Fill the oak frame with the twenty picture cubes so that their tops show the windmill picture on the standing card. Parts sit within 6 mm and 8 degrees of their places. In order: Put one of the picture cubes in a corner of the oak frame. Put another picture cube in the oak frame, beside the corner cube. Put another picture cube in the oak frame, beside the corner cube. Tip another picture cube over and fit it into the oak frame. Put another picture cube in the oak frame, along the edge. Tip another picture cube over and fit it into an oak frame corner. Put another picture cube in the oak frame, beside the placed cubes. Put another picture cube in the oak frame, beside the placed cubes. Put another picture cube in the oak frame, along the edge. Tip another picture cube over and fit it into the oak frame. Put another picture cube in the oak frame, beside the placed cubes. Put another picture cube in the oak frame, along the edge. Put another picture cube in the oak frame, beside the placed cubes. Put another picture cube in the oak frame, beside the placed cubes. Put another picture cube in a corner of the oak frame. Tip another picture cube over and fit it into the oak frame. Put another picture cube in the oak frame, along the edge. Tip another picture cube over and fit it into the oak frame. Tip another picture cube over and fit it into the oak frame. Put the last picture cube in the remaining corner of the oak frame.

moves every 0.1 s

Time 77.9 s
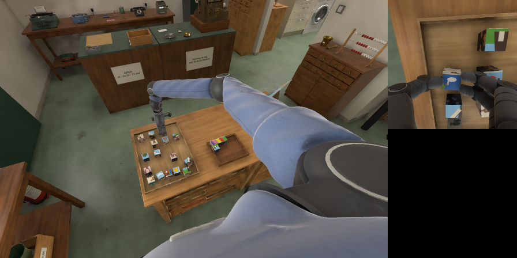C550 R445724434500600500528500404032t500470660i515525661m485525661e536597389 E472550

Rt500502497i500498498m500498498
hold
Rt500504499i500497500m500497500
R500497499
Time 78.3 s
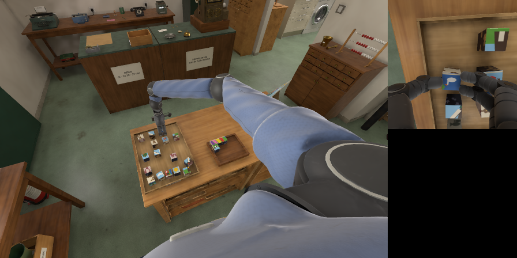C550 R445725434500600500528500404032t500470658i515525660m485525660e536598389 E472550

R500493499t500505498i500497499m500497499e494495502
R500487498t500506498i500495498m500496498
R501475498500499500500
R506468497500498499500t500507497i500494498m500494498
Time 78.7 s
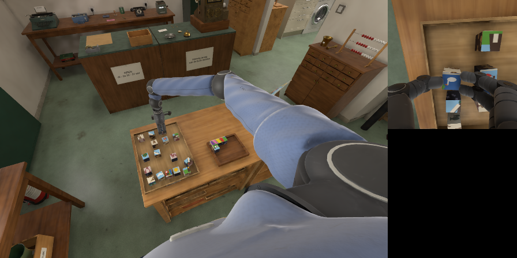C550 R445719434500600500528500404032t500470659i515525661m485525660e538594391 E472550

R516469496500494499500
R528476495499489500500
R543486493499483500500
R553494491499479500500
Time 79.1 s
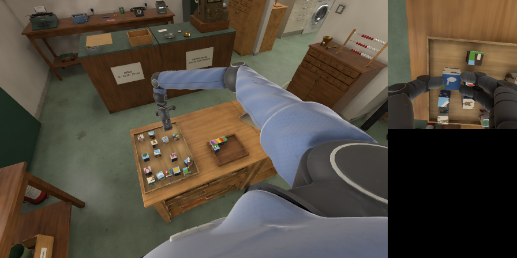C550 R457709432500600501544500410032t500470659i515524661m485524661e553587394 E472550

R560498490499476500500
R562498490500475500500
R565498489500475499500
R564498488499475499500
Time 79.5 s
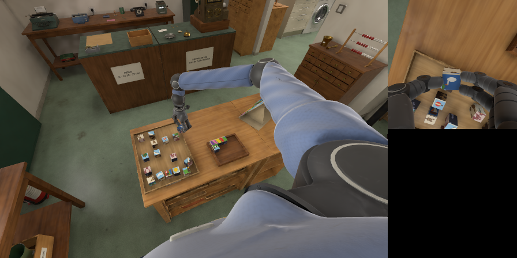C550 R484709428500600501574501433032t500470659i515524661m485524661e579583392 E472550

R563498489499475500500
R563499490499475500500
R563499490499475500500e551485485
R564499489499475500500
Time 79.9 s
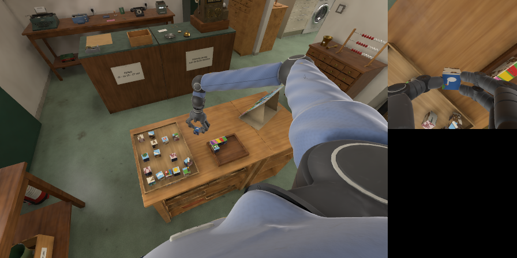C550 R513709424500600500594500467032t500470659i515524661m485524661e604576386 E472550

R563498489500475499500
R563498489500475499500
R563498490499475500500
R562498490499476500500
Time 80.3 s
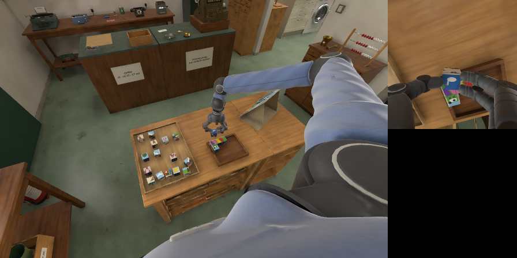C550 R541709420500600500600500505032t500470659i515524661m485524661e626570376 E472550

R556498490500478500500
R548499492500481500500
R534500494500486500500
R521501495500491500500e511495492
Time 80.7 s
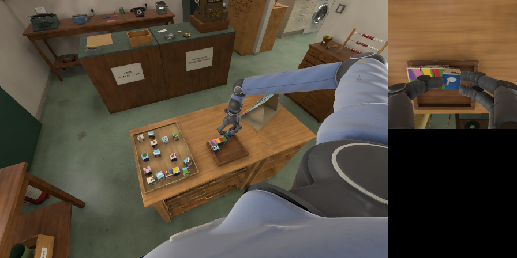C550 R562709417500600500594500534032t500470659i515524661m485524661e640566367 E472550

R510501497
R503500499500499499500
hold
hold
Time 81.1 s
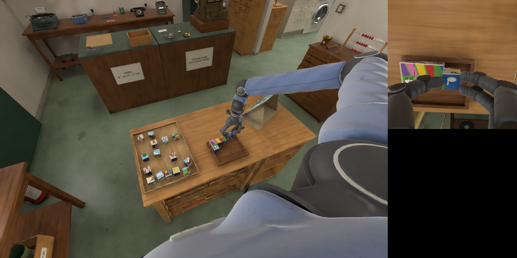C550 R565710416501600500593500537032t500470659i515524661m485524661e641565366 E472550

hold
hold
hold
R498498499
hold
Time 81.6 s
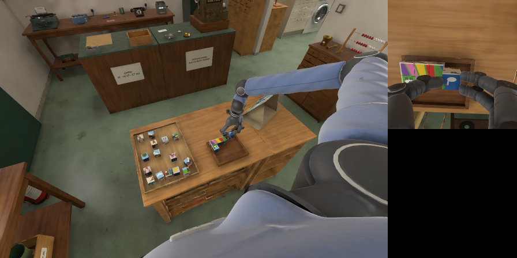C550 R565710416501600500593500537032t500470659i515524661m485524661e641565366 E472550

hold
hold
R498503500499500499500
R496508501498500499500
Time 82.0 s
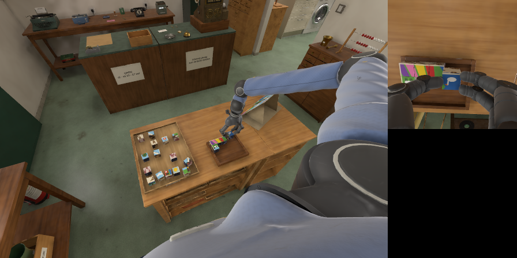C550 R564711417501600499593499537032t500470659i515524661m485524661e640565367 E472550

R497513501498500499500
R499515500
R500515499
R500512498
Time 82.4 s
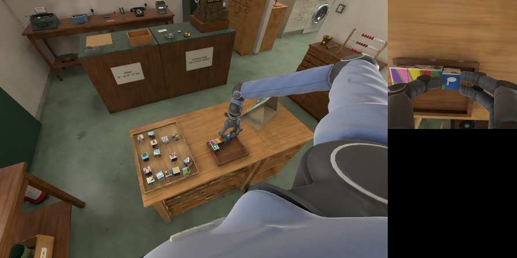C550 R564719417502600497593499537032t500470659i515524661m485524661e636569369 E472550

R499508498
R498505499
R497502500
R497500500
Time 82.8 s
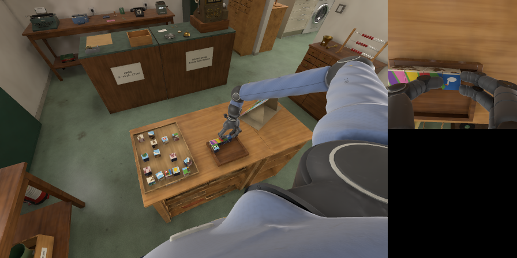C550 R563721417502600497593499537032t500471659i515525661m485525661e635570370 E472550

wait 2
Rt500506498i500495498m500495498
Rt500502499i500498499m500498499
Rt500499500i500501500m500501500
Rt500497500i500502500m500502500
Rt500496500i500504500m500504500
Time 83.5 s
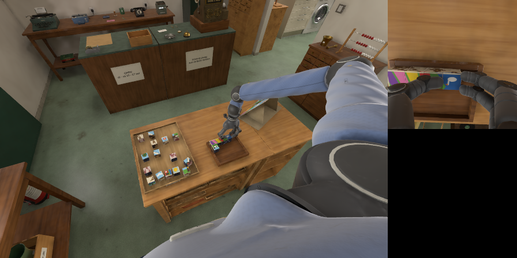C550 R563721417502600497593499537033t500471658i515526661m485526661e635570370 E472550

Rt500494501i500505500m500505500
Rt500493502i500507500m500506500
Rt500493502i500505499
Ri500503499
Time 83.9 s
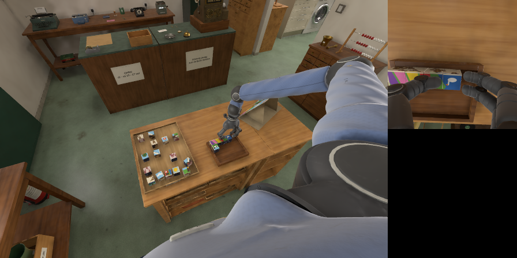C550 R563721417502600497593499537044t500466658i515532661m485532661e635570370 E472550

Rm500501499
hold
R499499499
R499498499
R499494499
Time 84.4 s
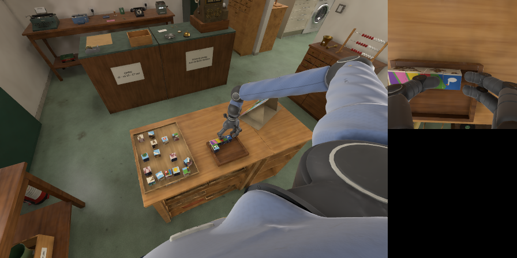C550 R563721417502600497593500537048t500463659i515533660m485532660e635570370 E472550

R499489498t500499501
R498481498501501500500t500503500
R494476498501502500500t500504499
R482480497500505500500
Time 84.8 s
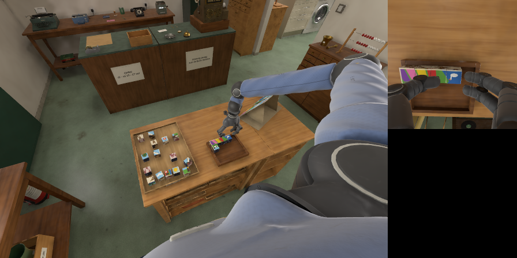C550 R561713417501600498594499535046t500465659i515533660m485533660e637568369 E472550

R469489497500509500500
R456495496500514500500e473507518
R446498495500518500500e465509522
R439498494500519500500
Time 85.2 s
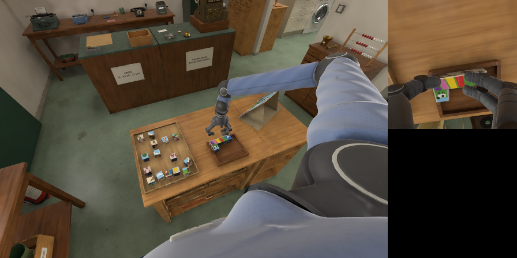C550 R540712415501600498599499512045t500466659i515533660m485533660e627570376 E472550

R437498494500520500500
R437498494500521500500
R436499493500521500500
R436499493501520500500
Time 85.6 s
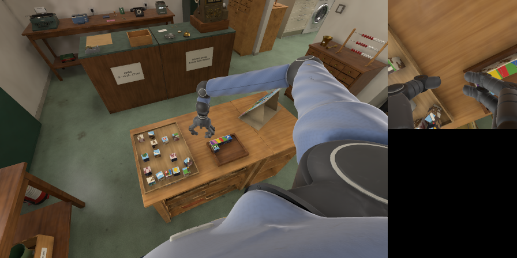C550 R512712413500600498598499480045t500466659i515533660m485533660e607577385 E472550

R436498493501520500500e451513516
R437498493501520500500e447512515
R435498494501521500500
R436498494501521500500
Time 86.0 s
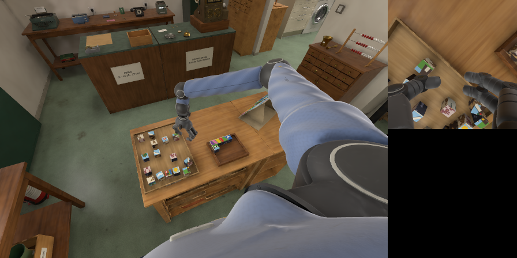C550 R484711411500600499587499450045t500466659i515533660m485533660e585583391 E472550

R436498493501520500500
R437499493500520500500
R437500493500521500500
R437503494501520500500
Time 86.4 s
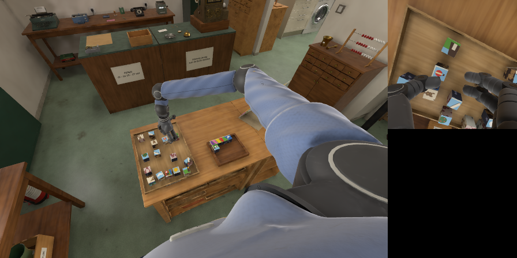C550 R456712408500600499566499425045t500466659i515533660m485533660e560589393 E472550

R441507494502519500500
R451511495502516500500
R462513496501512500500
R477511497501507501500e475507495
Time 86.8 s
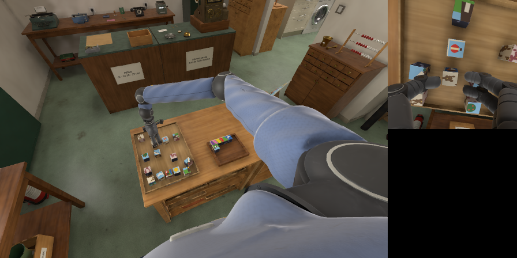C550 R436718407501600499548499412045t500466659i515533660m485533660e538596390 E472550

R489506498501503501500e488504497
R496501499501502501500e496504498
R499500498e497502499
hold
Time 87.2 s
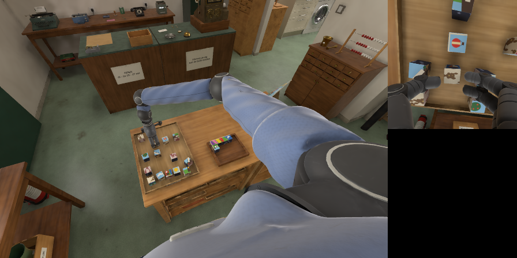C550 R434719407500600500546500411045t500466659i515533660m485533660e535597390 E472550

hold
hold
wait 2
R501499499
hold
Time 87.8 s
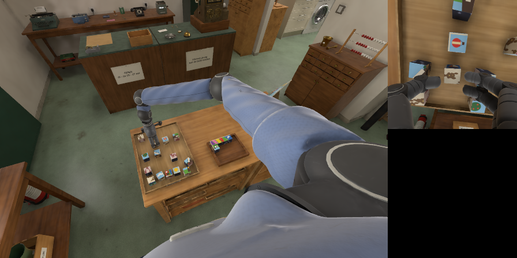C550 R434719407500600500546500411045t500466659i515533660m485533660e535597390 E472550

hold
R500498498
hold
R500500499
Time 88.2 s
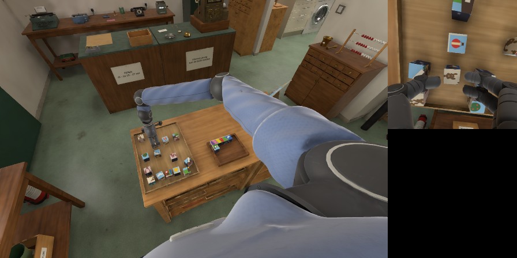C550 R434719407500600500546500411045t500466659i515533660m485533660e535597390 E472550

R500506499
R499512499
R499512499
R500507499
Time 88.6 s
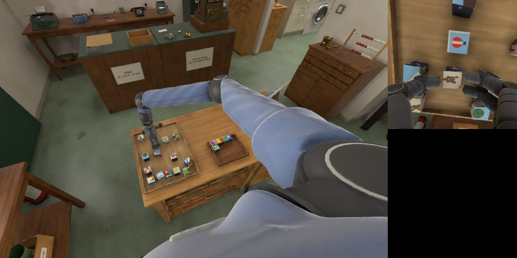C550 R434724407500600500546500411045t500466659i515533660m485533660e534599389 E472550

R500502499
hold
hold
Rt500506500i500496500m500496500
Rt500512500i500488500m500488500
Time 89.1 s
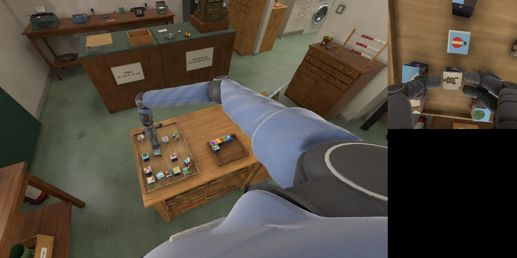C550 R434725407500600500546500411040t500468659i515531660m485531660e534599388 E472550

Rt500508500i500492500m500492500
Rt500501499i500499499m500500499
R500500498500501499500t500503497i500500498m500499498
Rt500506496i500498498m500498498
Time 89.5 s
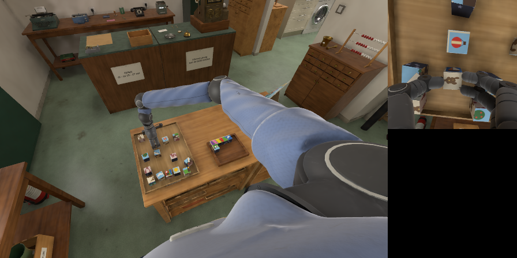C550 R434725407500600500545500411033t500472658i515527659m485527659e534599388 E472550

R500499499500500500500t500505498
R500498499t500505498i500496499m500496499
Rm500495499
hold
Rt500506498
hold
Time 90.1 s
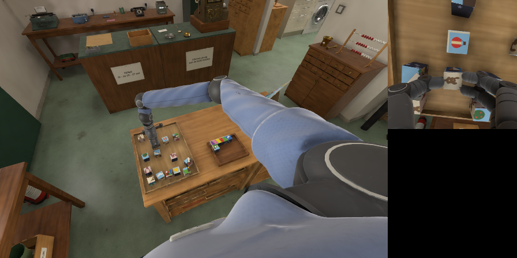C550 R434725407500600500545500411032t500473658i515527659m485527660e534599388 E472550

hold
hold
R500494499
R500487499
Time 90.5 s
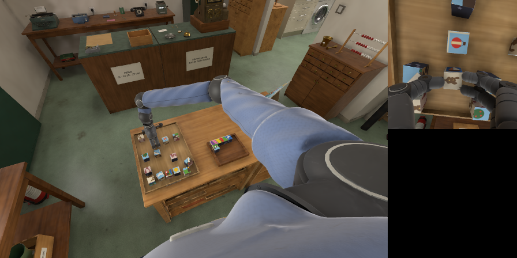C550 R434723407500600500545500411032t500473659i515527660m485527660e534599388 E472550

R501475499500501500500
R503466499500503500500e505478509
R509462500500507500500e507462514
R516463501500513500500e513461514
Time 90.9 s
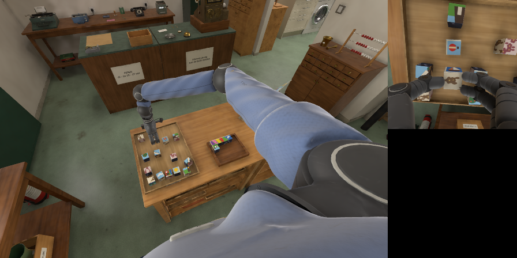C550 R437709407500600501538501407032t500473659i515527660m485527660e538589393 E472550

R525470502500520500500e523474510
R533480503499525500500e528481507
R538490504499528500500e532489504
R539496505499531500500e536501500
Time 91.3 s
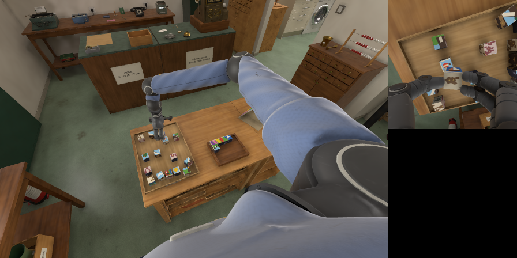C550 R452702409500600501499501400032t500473659i515527660m485527660e551578396 E472550

R540500504499531499500e537508497
R539499504499530499500e533496499
R539498504500531500500e533488500
R539497504500531500500e535496497
